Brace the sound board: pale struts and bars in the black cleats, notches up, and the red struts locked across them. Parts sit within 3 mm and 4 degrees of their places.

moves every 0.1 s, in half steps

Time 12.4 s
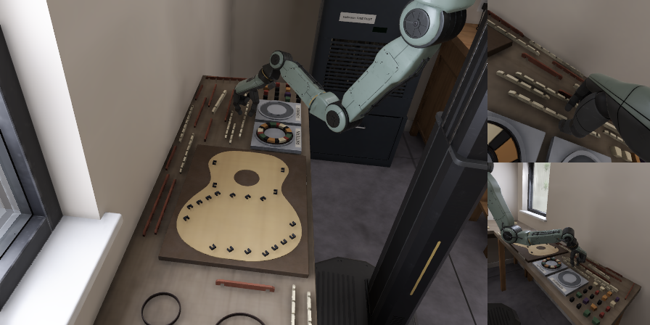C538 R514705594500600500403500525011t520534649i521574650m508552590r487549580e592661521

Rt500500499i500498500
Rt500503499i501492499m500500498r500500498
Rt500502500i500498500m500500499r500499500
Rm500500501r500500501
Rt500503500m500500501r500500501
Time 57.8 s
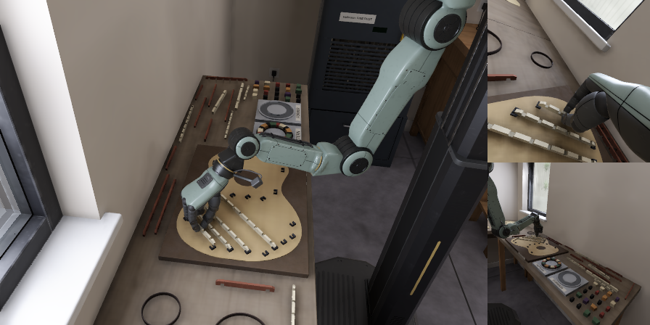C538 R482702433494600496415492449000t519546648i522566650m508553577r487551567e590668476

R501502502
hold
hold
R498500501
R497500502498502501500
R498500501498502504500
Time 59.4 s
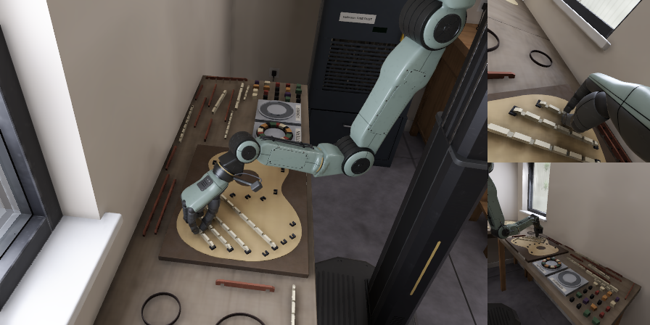C538 R481704433492600495414490450000t519546648i522566650m508553577r487551567e591669476

hold
Rt501505499i501495498m500500499r500501500
Rt500502500i500498500
Rt500499500i500501500m500500501r500499500
Rm500500501r500499500
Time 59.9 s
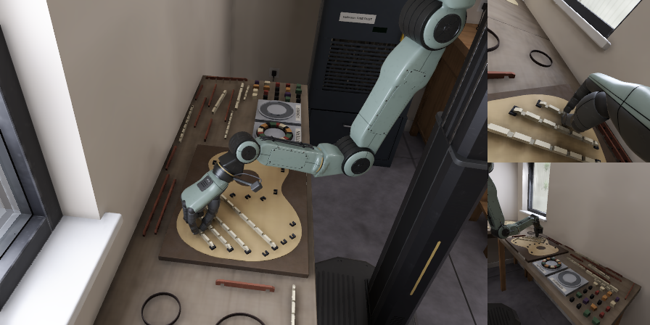C538 R481704433492600495414490450000t519545648i522567651m508553576r487551567e591669476

Ri500501499
Rt500499500i500501500
Rt500497500i499503500
hold
Ri499503500m500500502r500499504
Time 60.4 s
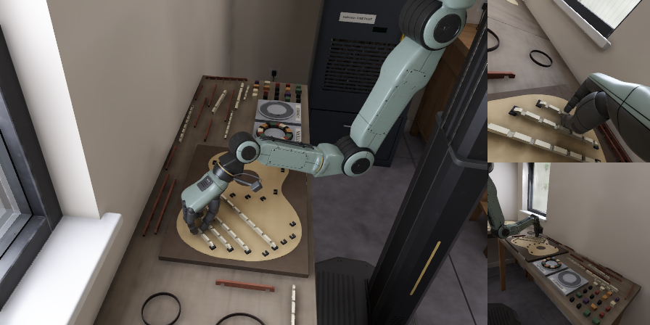C538 R481704433492600495414490450001t519542648i521570650m508554577r487550567e591669476

Rr500499506
R500498500i500502500m500497506r500499506
R500494500m500498506r500499507
R500486500t501499500m500500504r500499506
R500478500m500500503
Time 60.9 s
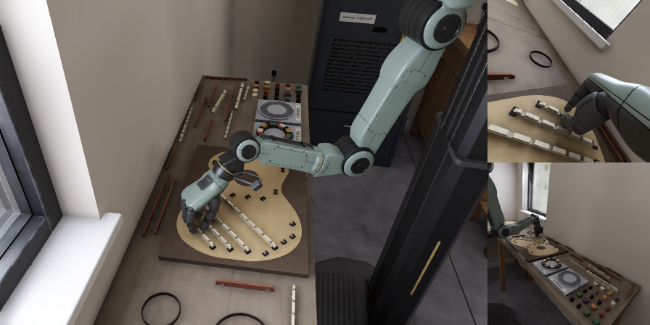C538 R481703433492600495414490450002t519541648i521572650m508552584r487548577e591669476

R500472503m500500503r500500502
R500462520500502500500m500500503r500500501
R500454543499506498500m500500503
R500450566500510497500m500501503
R497454585502512499500
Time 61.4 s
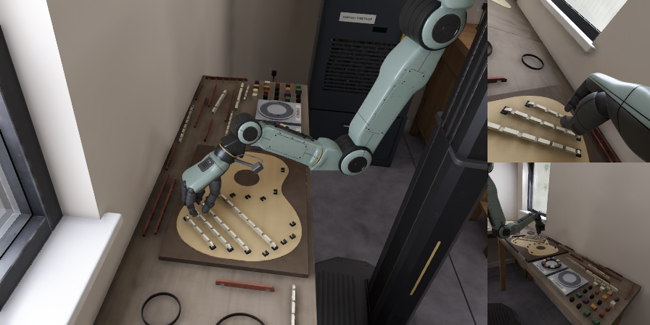C538 R481692442492600495412490453003t520540648i521572650m508552588r487548579e590668478

R497466595502514499500
R498480600502516496500
R498490602502518496500
R496496604503518498500
R499500604503516498500
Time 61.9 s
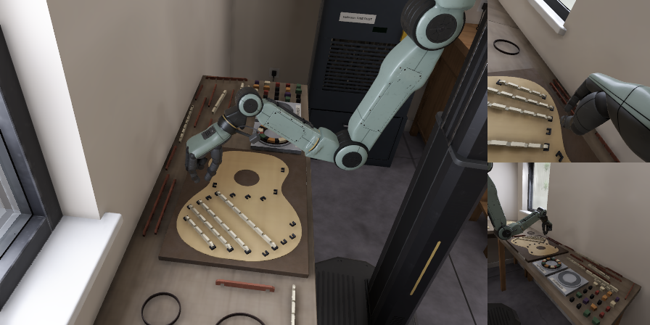C538 R481686470493600497406492468003t520540648i521572650m508552589r487548579e590668484

R498500600502514499500
R497500588502512499500
R497500572502510499500
R499500551502506499500
R500500533502504499500
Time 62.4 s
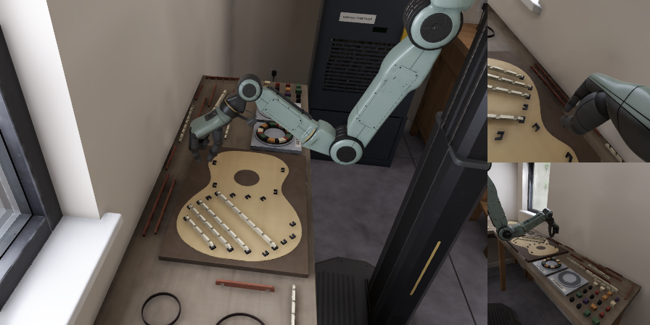C538 R481687492494600498403494477003t520540648i521572650m508552589r487548579e589668489

R501500517
hold
hold
hold
B496500500
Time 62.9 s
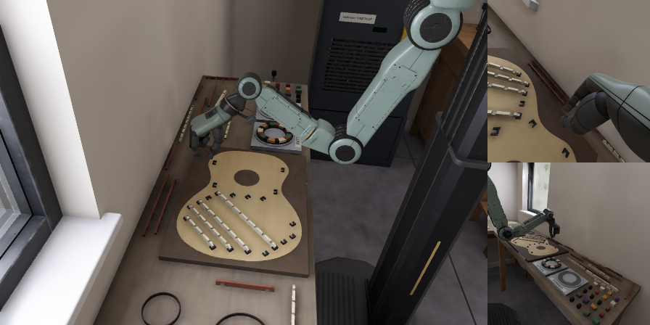C538 R481687494494600498403494478003t520540648i521572650m508552589r487548579e589668490

B485500500
B471500500
B462500500
B462500500
B470500500
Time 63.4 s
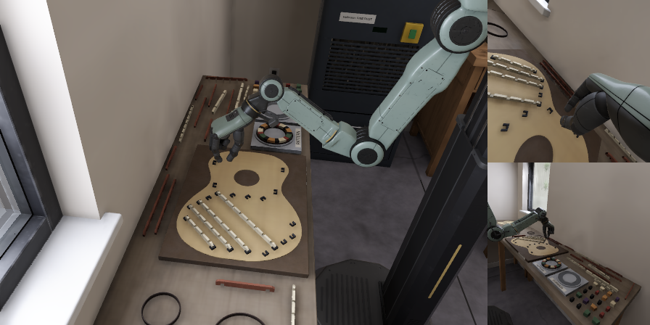C538 R499686491494600498403494478003t520540648i521572650m508552589r487548579e603668487

B485500500
hold
hold
hold
R504496499
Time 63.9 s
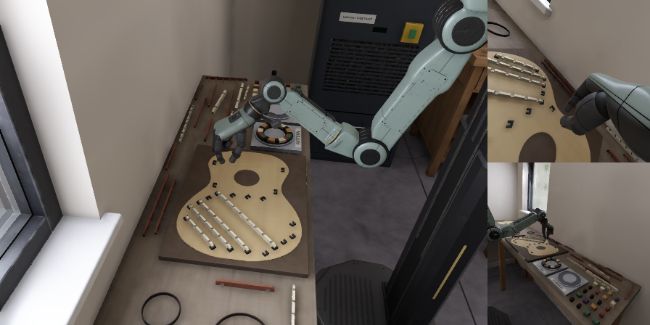C538 R499687491494600498403494478003t520540648i521572650m508552589r487548579e607668486

hold
hold
hold
hold
hold
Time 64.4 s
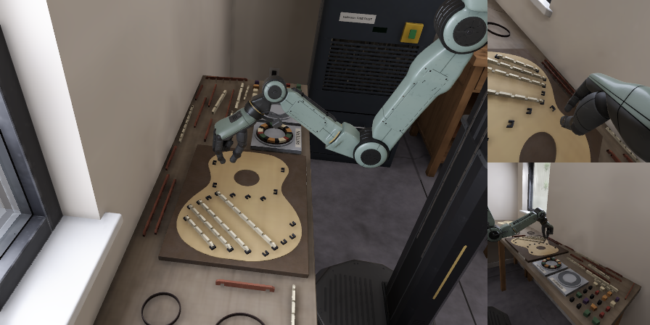C538 R499687491494600498403494478003t520540648i521572650m508552589r487548579e607668486

R503498520500502500500t500499500
R500500546500504500500
R496500571500508500500t500503499i500496499m500500499r500500499
R497500588500510497500t500500501i500499500m499500500r500500501
R498500600500512497500t500499500
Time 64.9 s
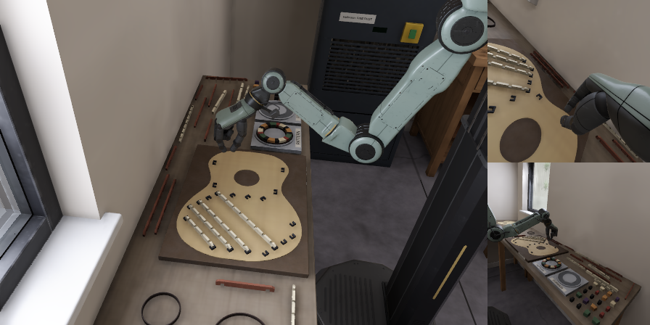C538 R499686508495600498401495484002t520541648i521570650m508552589r487548579e605667491

R499500604502514499500t500502499i500497499m500500499r500500499
R499500604502516499500t500501500i500500501m501500500r500501500
R496498604502518499500t500501500i500499500r500500499
R497500605502518499500t500504500i500496499m500500498r500500498
R497500605502518496500t500500501i500501500m500500501r500500501
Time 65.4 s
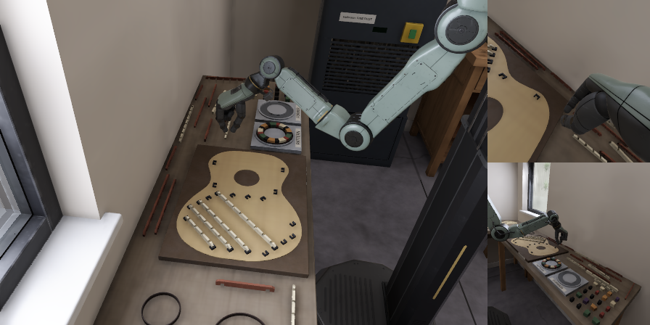C538 R499687538497600499400497500000t520543648i522567649m508553588r487548578e600663501

R497500605502518496500r500500501
R497504605502518499500
R498514602502516499500
R499522601502516499500
R498536597502516499500
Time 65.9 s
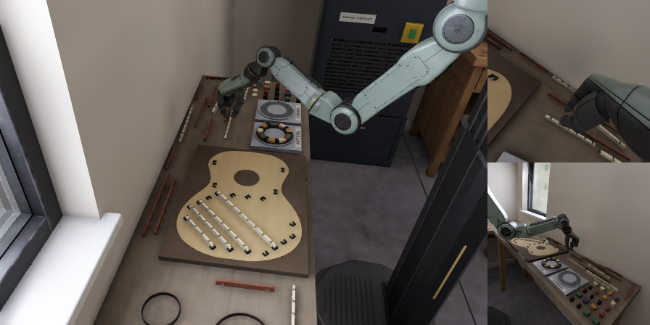C538 R499690567499600499401499516001t520541649i521571650m508552590r487549580e595657513

R498546590502514499500
R497548575502510499500
R498544557503508500500
R500538533
R498530511
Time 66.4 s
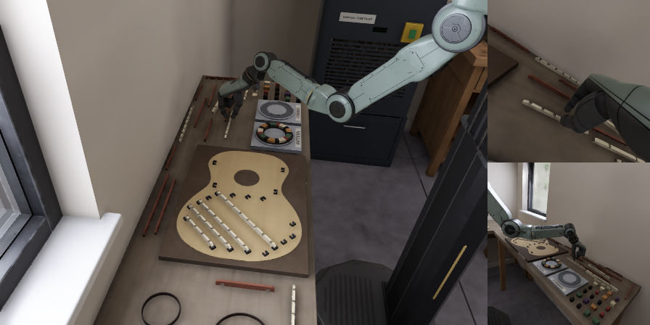C538 R499702583500600499403500523001t520541649i521571650m508552590r487548580e592652522

R498516501
hold
R500502497
hold
hold
hold
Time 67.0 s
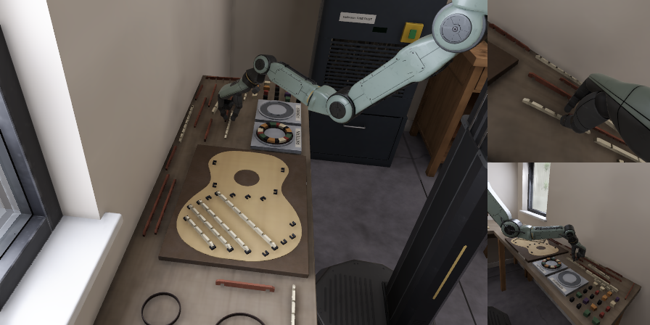C538 R498704583500600500403500523001t520541649i521571650m508552590r487548580e592652522

R500510500
R500520500500502497500
R500522500
R499518498500500500500
R500518497
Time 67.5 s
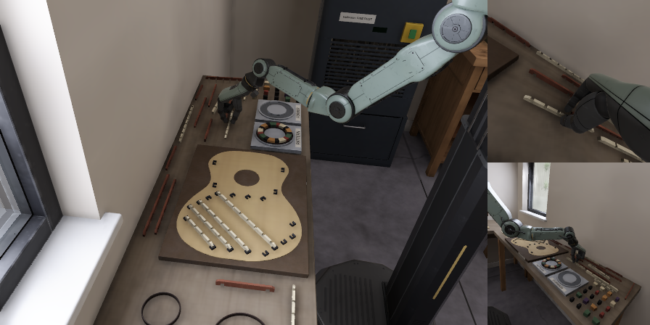C538 R498708583501600500403501524001t520541649i521571650m508552590r487548580e592652522

R500514500
hold
R500502500
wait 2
Rt500505500i500497500
R500500500t500506500i501495500
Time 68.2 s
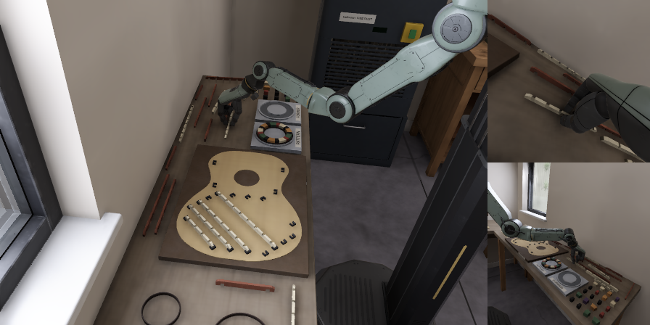C538 R498710583500600500403500524000t520542649i521570650m508552590r487548580e592652522

Rt500506500i501495500
Rt500506500i501494500
Rt500504498i500496498m500500499
Rt501508497i501493497m500500496r500500497
R500496500t501509496i501492496r500500496
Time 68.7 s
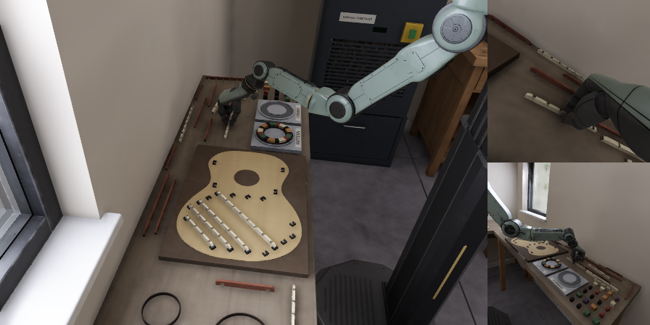C538 R498710583500600500403500524000t520546649i522567650m508553588r487549579e592652522

R500490500t501509497m500500496
R500482500i502491497m500500496r500500497
R500472500m500500496r500500497
R503462488500498500500
R507454467500496500500i501491498m500500496r500501497
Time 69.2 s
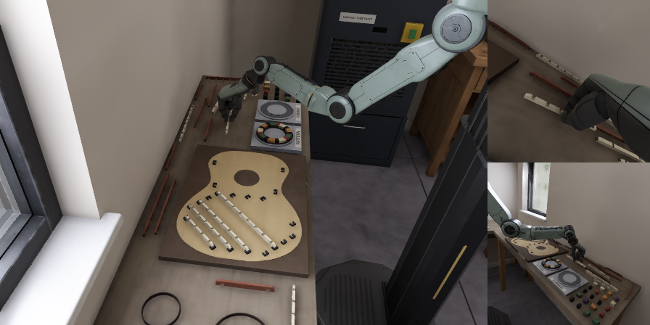C538 R499704582500600500403500523000t520547649i523567650m508553582r487549573e592652521

R514452442500492500500
R523454417500488500500m500500496r500501497
R526464402498486501500
R527478397498484501500m500501497r500501497
R528490395498482501500
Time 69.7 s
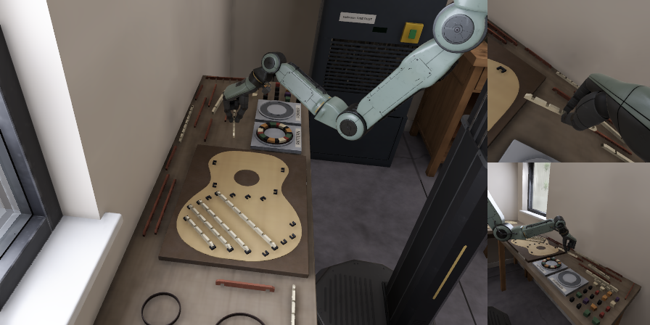C538 R504693559499600501401499513000t520547649i522567651m508553577r487550569e600661509

R529498393497480500500
R529502393497480500500r500501499
R529502393498480501500
R528502391498478501500
R528502391497478500500
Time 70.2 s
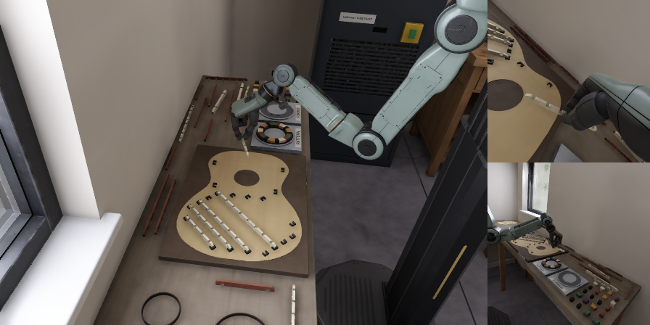C538 R512692530497600501400497494000t520547649i522567651m508554576r487551568e612668495

R529502393497478500500
R527502394498478501500
R527502394498478501500
R529500393497478500500
R530500394496480501500
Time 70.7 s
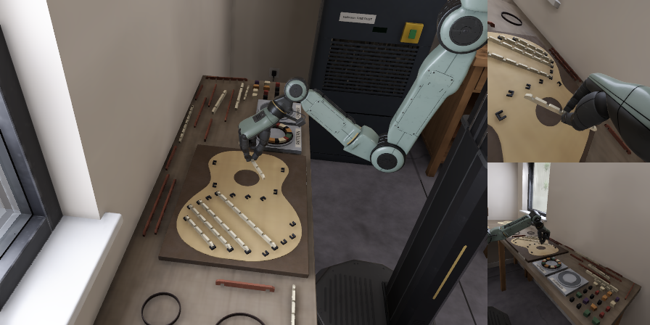C538 R519693500496600500404497474000t520547649i522567651m508554576r487551568e623671485

R529502393496480501500
R529502393498480501500
R527502394498480501500
R527506394497482500500
R528510395496484501500
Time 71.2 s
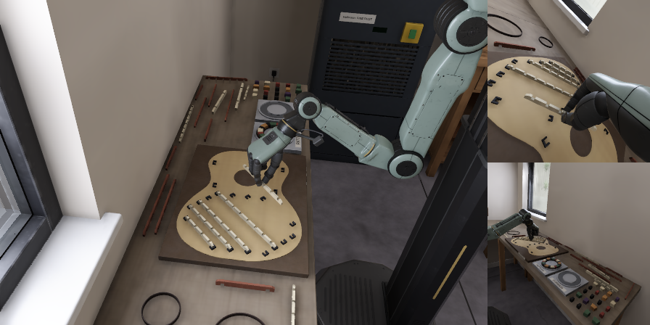C538 R527693471496600499410496457000t520547649i522567651m508554576r487551568e632672480

R526520405497486502500
R522532420498490501500
R515536443497492500500
R506534475
R501526494
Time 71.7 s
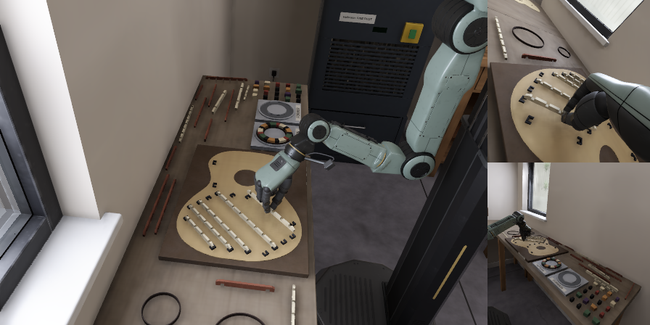C538 R532701452495600497414495449000t520547649i522567651m508554576r487551568e639672480

hold
R500502500t502508498i501491497
hold
hold
R502500499500502503500
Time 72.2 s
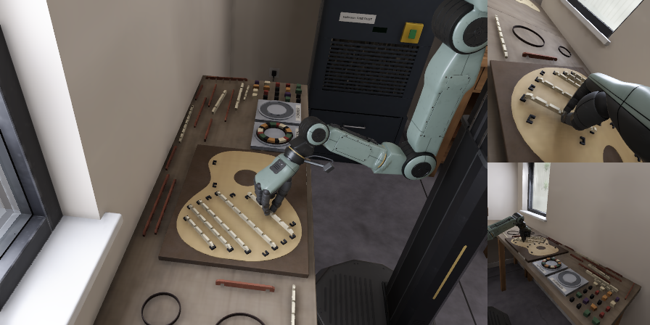C538 R532702452495600497414494449000t520546649i522567651m508554576r487551568e640672480

R504500499498502504500
R506500501498500504500
hold
R499504498
R499508498
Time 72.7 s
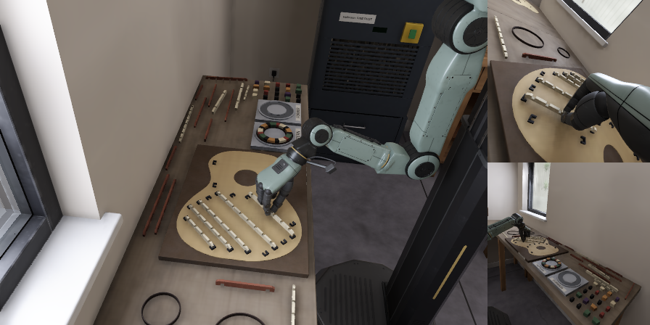C538 R532703452493600496414491450000t520546649i522567651m508554576r487551568e642672480

R499508498
R499506498
R499506498
R500508500500502500500
R500508500
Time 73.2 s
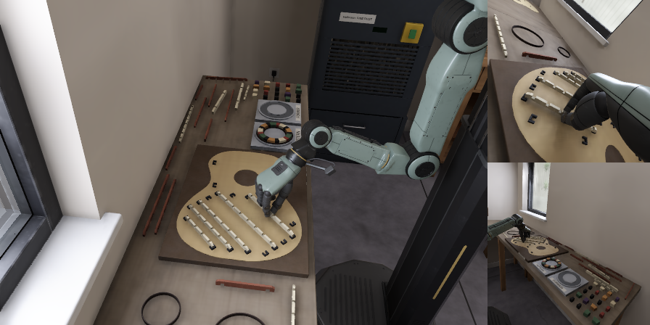C538 R532704452492600496414491450000t520546649i522566651m508554576r487551568e643672480

R499508498500500500500
R500506500
hold
hold
R500500500
R500498500
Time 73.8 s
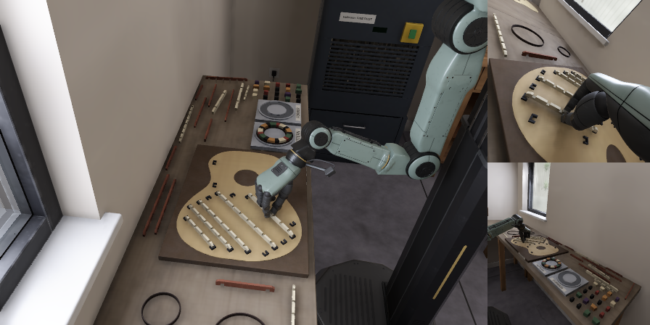C538 R532704452492600496414491450000t520546649i522566651m508554576r487551568e643672480

R500498503500498500500
R501498504500496500500
R500500503
hold
R500502500501500502500
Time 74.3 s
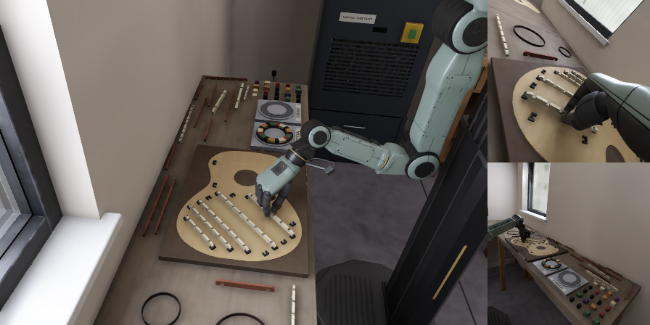C538 R532704452493600496415491449000t520546649i522566651m508554576r487551568e642672480

R500504500505500504500
hold
hold
hold
hold
hold
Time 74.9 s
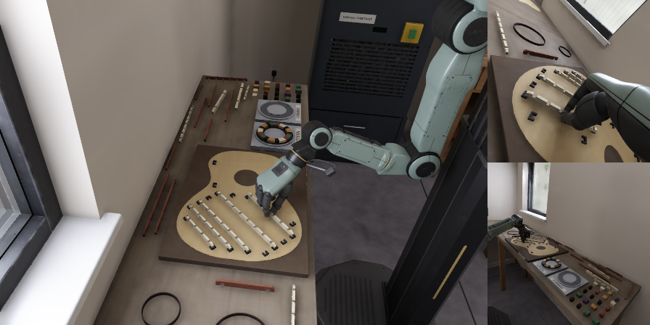C538 R532704452491600498415491448000t520546649i522566651m508554576r487551568e643672480

R501502502501500502500
R500502500502500503500
R500502500
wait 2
Rt501504499i501496499
Rt500501500i500500501
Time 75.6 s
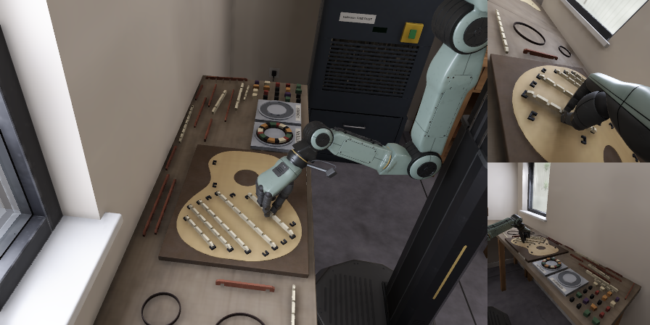C538 R532704452490599499415491448000t520546649i522567651m508554576r487551568e644672480

Rt500499500i500501500
Ri500500499
Rt500498500i500503500
Rt500498500i499506500
Rt500494500i498511500m500500501r500500501
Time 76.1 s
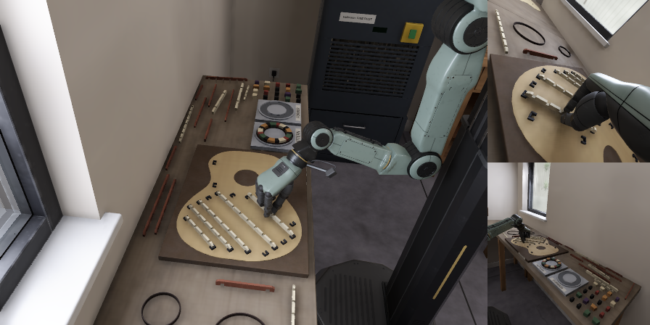C538 R532704452490599499415491448000t520545649i522567652m508554576r487551568e644672480

Rt500493499i499509497m500499506r500498505
Rt499493500i500505497m500500507r500499506
Rt499494500i500500499m500499504r500499506
Ri500498501m500498505r500499506
Rt499496501i500497501m500498505r500499506
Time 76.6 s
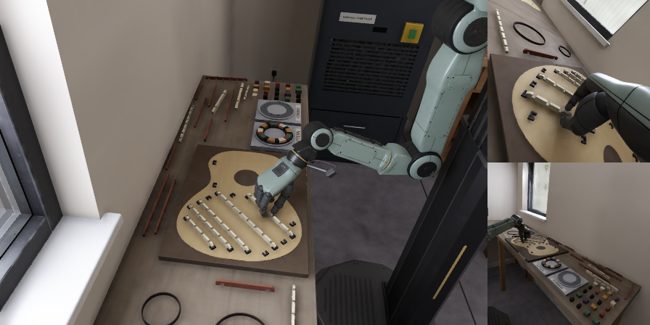C538 R532705452490599499415491448005t520540648i521574650m509552583r487550575e644672480

Rt499497501i500498500r500499504
Rm499500503
Rm499501502
R499500498499500498500t499498501
R495496496497500492500m500501502
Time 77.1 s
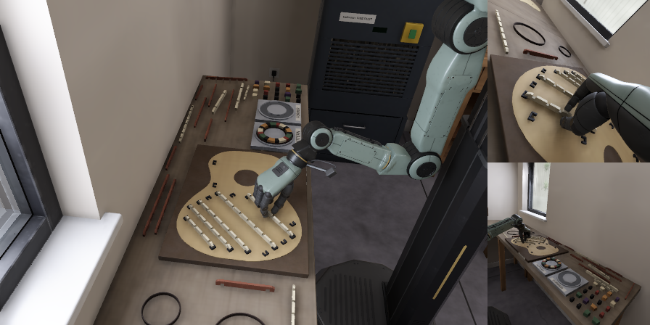C538 R532704452491600498415491448005t519538649i521572650m508552589r487549579e644672480

R495494496496500491500
Rt500501500
Rt501503500
hold
hold
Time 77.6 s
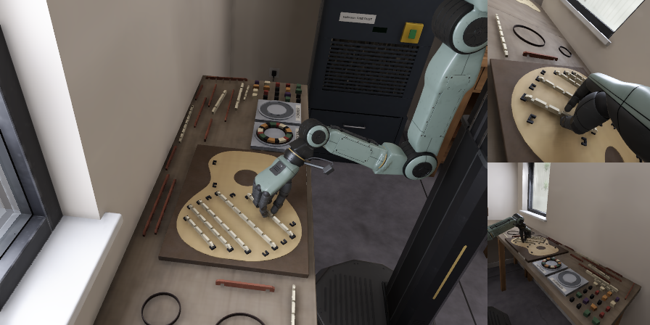C538 R532704452494600497415493448003t519540649i521572650m508552590r487549579e641672480

Rt500504500i500497500
Rt500506500i501495500
Rt500506500
Rt500506500i501495500
Rt500502499i500498500
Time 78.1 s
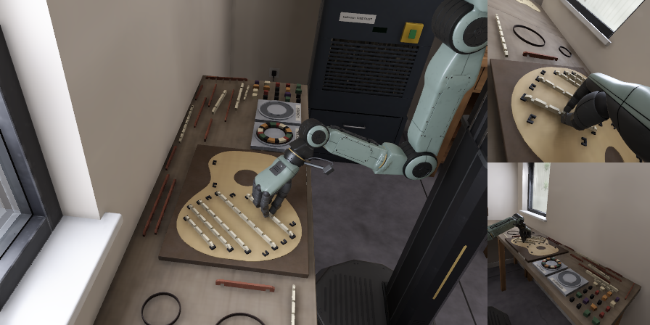C538 R532704452494600497415493448000t519546650i522568651m508552590r487549579e641672480

Rt500505498i500496498m500500499
Rt501508497i501492497m500499496r500500496
hold
R500502500m500500496
R500506500m500500496r500500497
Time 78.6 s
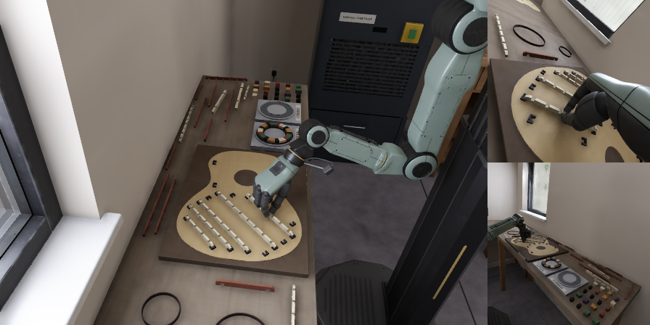C538 R531704452494600497415493448000t519546649i522567650m508552585r487549575e641672480

R500506500m500500496r500500497
hold
Rm500500496r500501497
hold
Rm500500496r500501497
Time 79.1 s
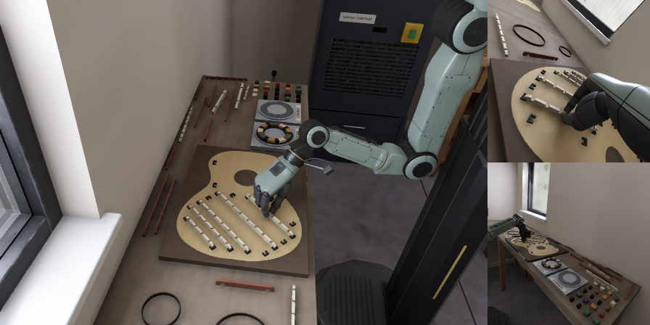C538 R531704452494600496415493448000t519546649i522567650m508552580r487550571e641672480

R500502500
R500500500m500501497r500501497
R502498499500502500500
R503500498
R504500499500502500500m500501499r500501499
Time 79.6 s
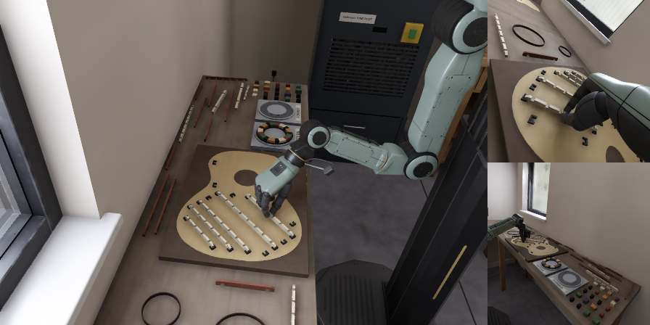C538 R532704451494600496414493449000t519546649i522567650m508553576r487551567e641672480

R503502500
R500504500499500498500
R500504500498500497500
R500502500496500498500
hold
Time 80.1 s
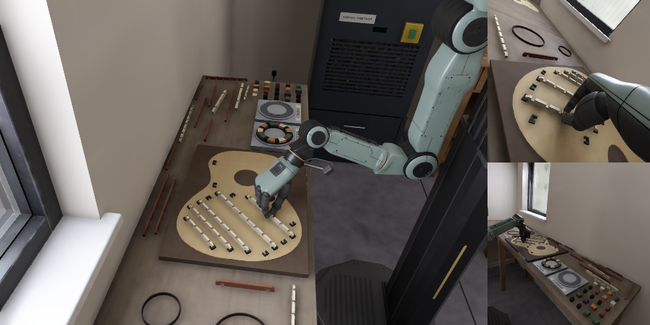C538 R532705452495600494414493450000t519546649i522567650m508554576r487552567e641672480

hold
Rt502506498i501495498
Rt500502499i500498499
Rt500499500i500501500
hold
Rt500499500i500501500
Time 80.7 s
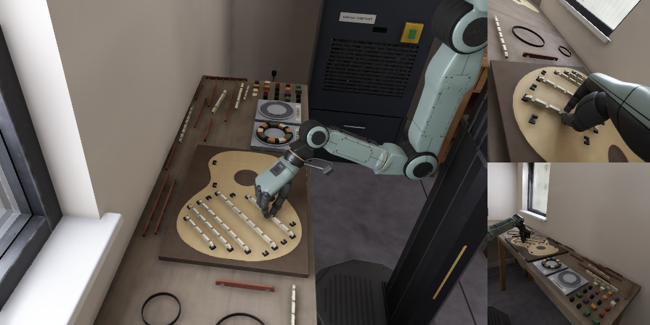C538 R532705451495600494414493450000t519545649i522568650m508554576r487552567e641672480

Rt500499500i500501500
Rt500497500i499503500
Rt500495500i499503500
Rt501495500
Rt501496500i500501500
